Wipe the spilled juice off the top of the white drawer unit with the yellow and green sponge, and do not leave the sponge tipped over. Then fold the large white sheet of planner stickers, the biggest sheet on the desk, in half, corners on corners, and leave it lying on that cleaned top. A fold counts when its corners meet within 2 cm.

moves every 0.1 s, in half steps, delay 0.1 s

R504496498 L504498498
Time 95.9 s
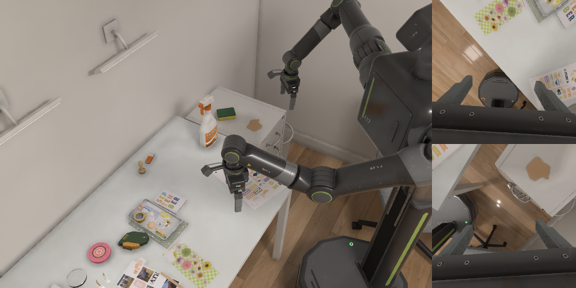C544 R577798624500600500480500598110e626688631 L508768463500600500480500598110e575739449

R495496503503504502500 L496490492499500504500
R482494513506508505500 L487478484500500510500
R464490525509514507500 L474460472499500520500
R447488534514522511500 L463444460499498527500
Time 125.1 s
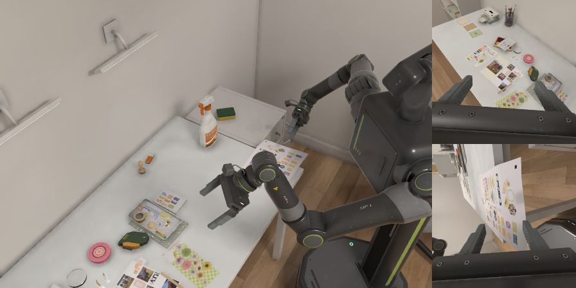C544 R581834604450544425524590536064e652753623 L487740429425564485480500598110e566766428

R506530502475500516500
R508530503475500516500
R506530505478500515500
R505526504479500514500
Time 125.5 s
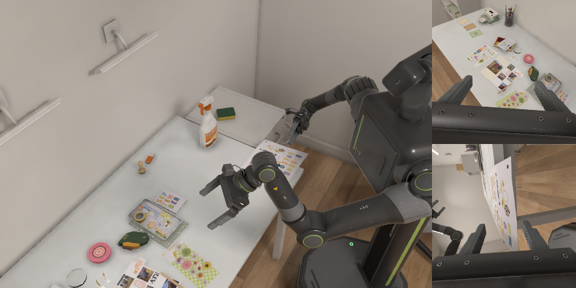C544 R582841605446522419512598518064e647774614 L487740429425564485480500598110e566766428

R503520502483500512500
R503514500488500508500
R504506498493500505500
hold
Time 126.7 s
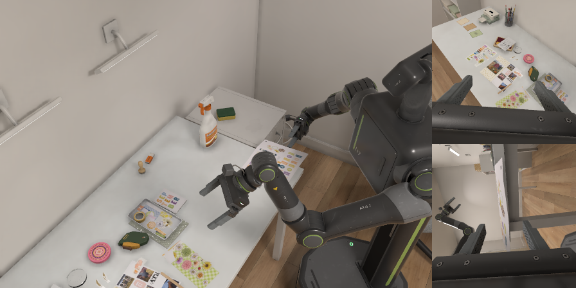C544 R582846606444507417504600506064e633788606 L486740429425564485480500598110e566766428

R501498496500500500495
R491498483
R481498467500498500487
R477496456499498502500
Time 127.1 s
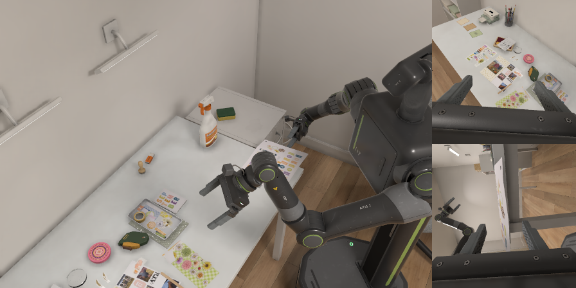C544 R580846604445507417504600506055e634788606 L486740429425564485480500598110e566766428

R473496450499500502492
R470496448
R469496449497500500492
R470496451
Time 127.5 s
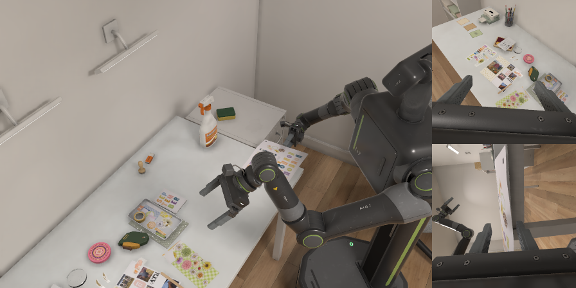C544 R574845593445506417503600505037e639787605 L487740429425564485480500598110e566766428

R470496451499500502495
R475496454
R480496464499500502500
R489498481
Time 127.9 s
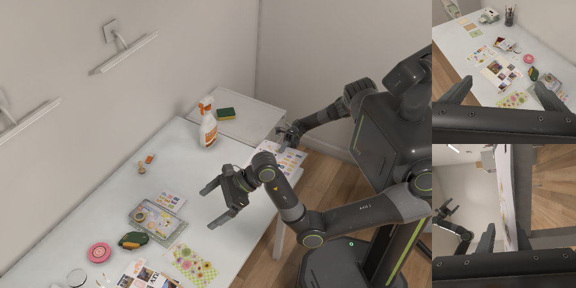C544 R567845583445504416503600503030e641789603 L486740429425564485480500598110e566766428

hold
R503498500
R503498500500500500470
hold
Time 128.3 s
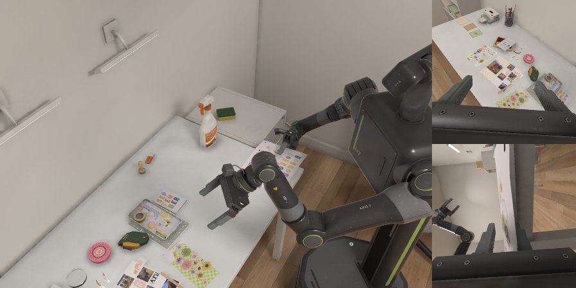C544 R566845581445504416502600503030e641790602 L486740429425564485480500598110e566766428

hold
hold
hold
hold
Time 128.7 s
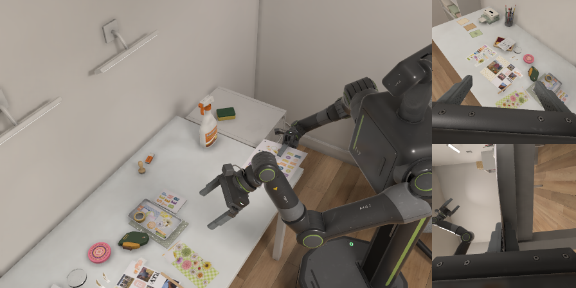C544 R566845581445503416502600503002e641790602 L486740429425564485480500598110e566766428

hold
hold
L501496498
R501504498e491500493 L502490497e499490502
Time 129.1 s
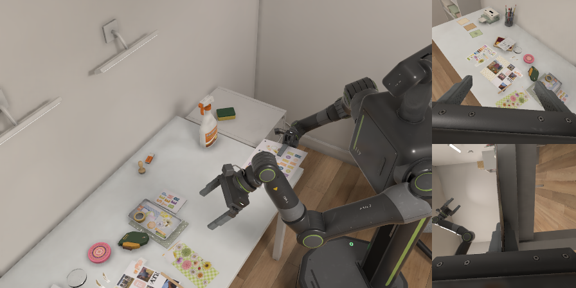C544 R566845581445503416502600502002e640790602 L486740429425564485480500598110e566766428

Re483496489 L504482498e500480500
Re477492484 L503474500e500474503
Re469490481 L503468500e499468502
Re462488477 L501464498e500464500
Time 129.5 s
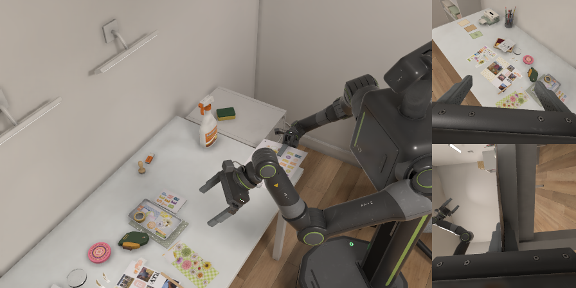C544 R566845581445503416502600502002e638789600 L487735429425564485480500598110e566762428

Re457486476 L502464497e500462500
Re455486477 L502466497e500464500
Re455488479 L503470500e499468502
R502502497e460490483 L503474500e499474502
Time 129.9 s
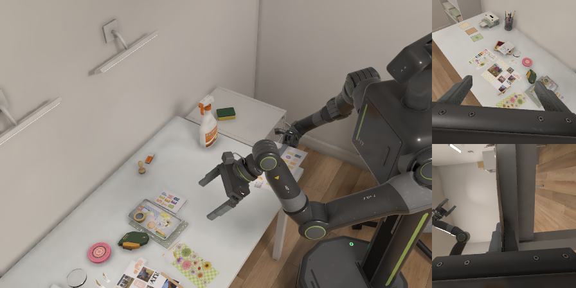C544 R566845581445503416502600502002e629786596 L486728429425564485480500598110e566754428

Re470492489 L503482500e499482502
hold
hold
hold
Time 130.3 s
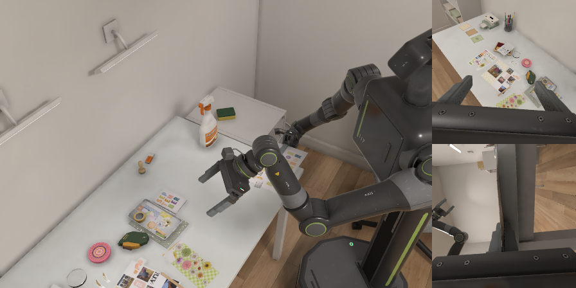C544 R566845581445503416502600502002e623784593 L486725429425564485480500598110e566751428

hold
R508494509508500496500
R518482522516500490500 L502498497
R527468537522500485500
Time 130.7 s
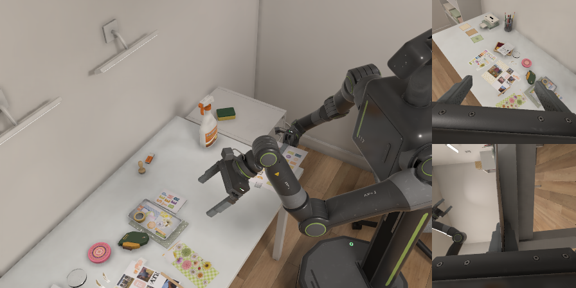C544 R567844583445507417504600506001e626783595 L486725429425564485480500598110e566751428

R535458546527500483500
R538452551529502482500
R539450554531502481500
R541452558531500481500
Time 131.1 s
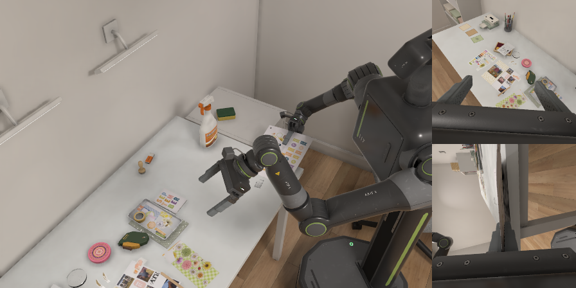C544 R574835593448532421517595526001e645768608 L487725429425564485480500598110e566751428

R543454562531500481500
R544454563531500481500
R547452566531500481500
R547452566531500481500
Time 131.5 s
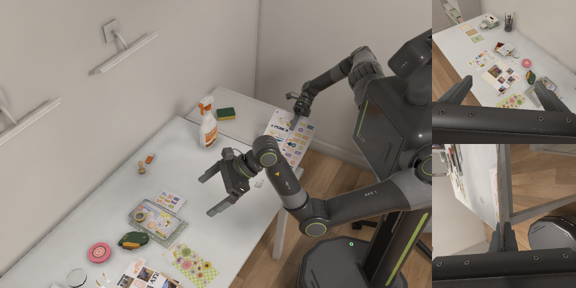C544 R583825608455557432531582548001e652742622 L486725429425564485480500598110e566751428

R537454553528500481500
R500470497516500490500
R463486437
R446496411496500502500
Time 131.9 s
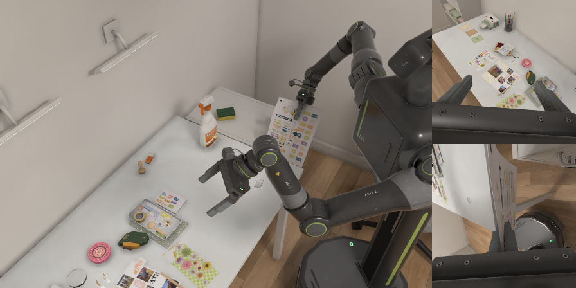C544 R586818612462572442540570560001e646718629 L486725429425564485480500598110e566751428

R441496407495500503500
R441496410493500505500
R445496412489500507500
R450492419485500509500
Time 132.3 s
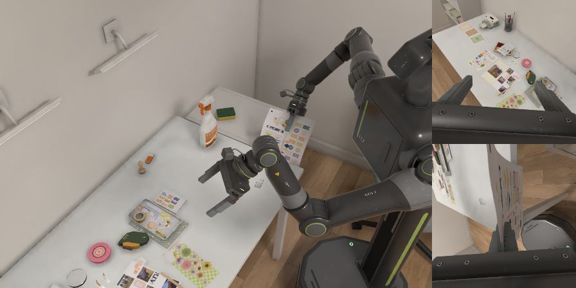C544 R573817592460568439538573557001e645724628 L486725429425564485480500598110e566751428

R456488429483500512500
R465490441480500515500
R472492452478500515500
R480496464479500514500
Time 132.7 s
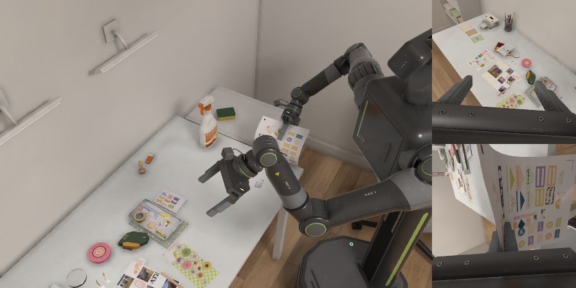C544 R564816578454555430530584546001e647740624 L486725429425564485480500598110e566751428

R486498473480500512500
R489502478482500513500
R491502480480500515500
R492502481479500514500
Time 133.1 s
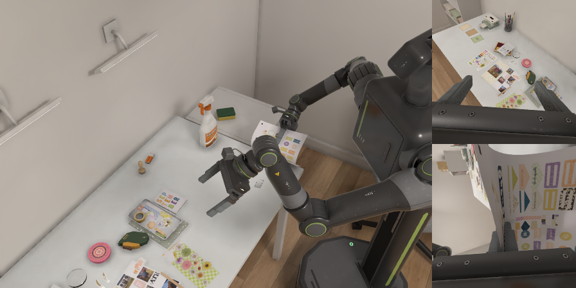C544 R560816572449539423521592533001e649752618 L486725429425564485480500598110e566751428

R491504483480500512500
R491506483483500512500
R492510484483500512500
R496520489483500512500
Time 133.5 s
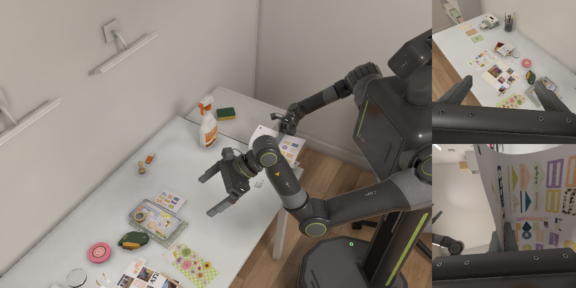C544 R557818568446522419512598518001e648763611 L486725429425564485480500598110e566751428

R496526492484500510500
R496526492487500510500
R498524493489500507500
R501514496495500503500
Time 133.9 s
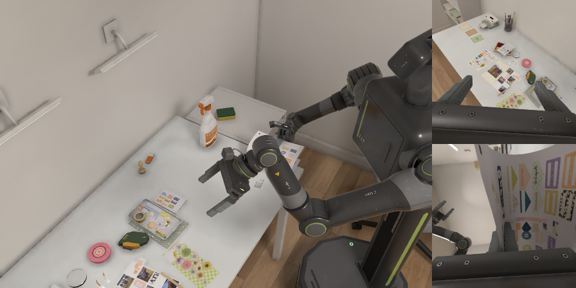C544 R556823567445508417504600507001e645773603 L486725429425564485480500598110e566751428

hold
hold
hold
hold
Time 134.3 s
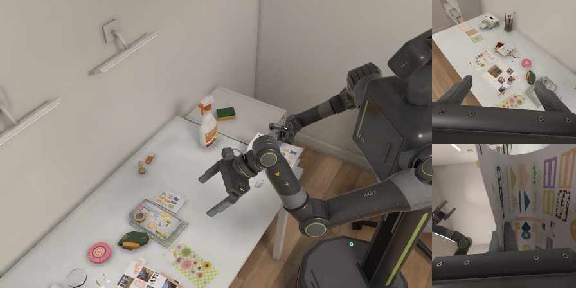C544 R556825566445507417504600505001e643776601 L486725429425564485480500598110e566751428

R504500508500498500500
R508502519500494500500
R508504522500494500500
R509506520500494500500
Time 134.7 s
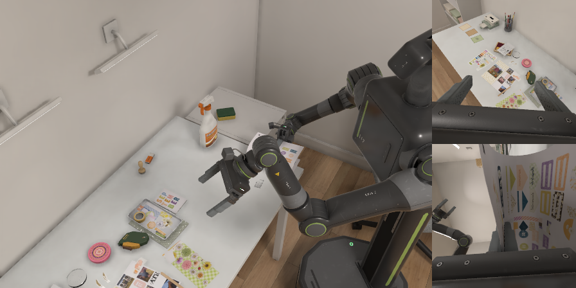C544 R557825569447507415504600506001e642775602 L486725429425564485480500598110e566751428

R509512515
R505514507500498500500
R502508501
R503502500
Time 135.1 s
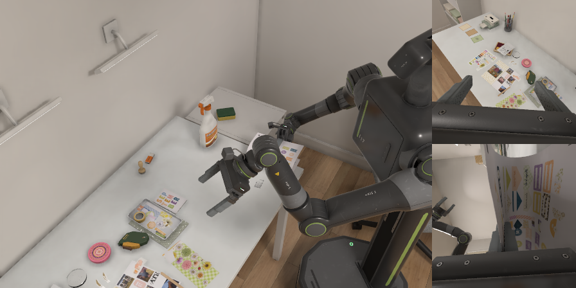C544 R558828572449507414504600505001e639776602 L486725429425564485480500598110e566751428

hold
hold
hold
hold
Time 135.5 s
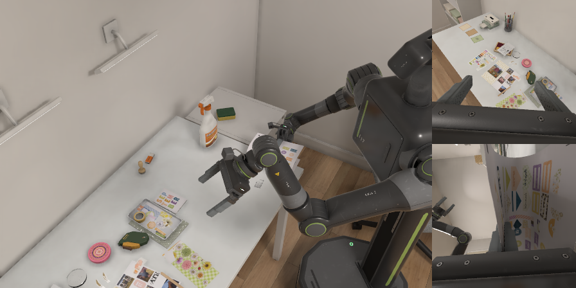C544 R558828572449507414504600506001e639776602 L486725429425564485480500598110e566751428

R500514500 L502504501500504497500
R500530500503502500500 L501512506498508496500
R500538500506502499500 L498520512497514495500
R503542500508500496500 L499528517495518493500
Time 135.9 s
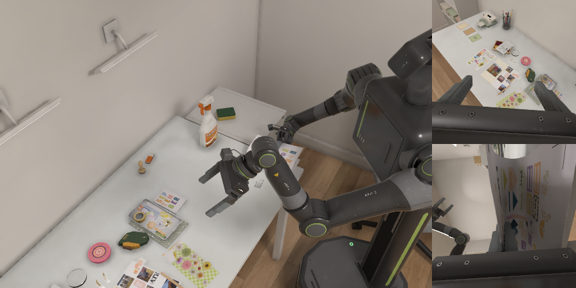C544 R558833572449508415504600507001e637778600 L486727430426566487484502599110e566751428

R501538498509500495500 L499532520495520491500
R501530498511500493500 L498534522493524489500
R501516498519500489500 L498534522495524491500
R501506498525500484500 L500536523495524491500
